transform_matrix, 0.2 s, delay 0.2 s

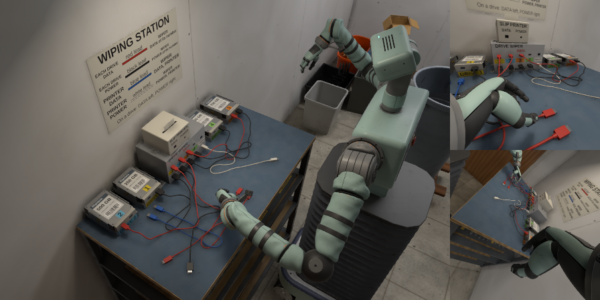R 420 -305 232, 16 -7 -98, 42 91 0, 19, tips 12 17 104, 12 61 105, 6 36 62. L 403 341 54, 0 -74 -67, -100 0 0, 17, tips 12 -19 104, 13 -60 105, 5 -37 63. Base. Camera -27 1046 1132, 38 -59 -71, -84 -54 0
right matrix: -0.893 0.421 0.159 0.420 0.414 0.907 -0.075 -0.305 -0.176 -0.001 -0.984 0.232; gripper: 0.019; thumb: 0.012 0.017 0.104; index: 0.012 0.061 0.105; middle: 0.006 0.036 0.062
left matrix: 0.000 -1.000 0.003 0.403 -0.669 -0.002 -0.743 0.341 0.743 -0.002 -0.669 0.054; gripper: 0.017; thumb: 0.012 -0.019 0.104; index: 0.013 -0.060 0.105; middle: 0.005 -0.037 0.063
base: 0.000 0.000 0.000

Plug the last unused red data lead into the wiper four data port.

left matrix: -0.012 -1.000 -0.014 0.404 -0.669 0.019 -0.743 0.306 0.744 0.000 -0.669 0.041; gripper: 0.016; thumb: 0.013 -0.019 0.104; middle: 0.005 -0.037 0.062
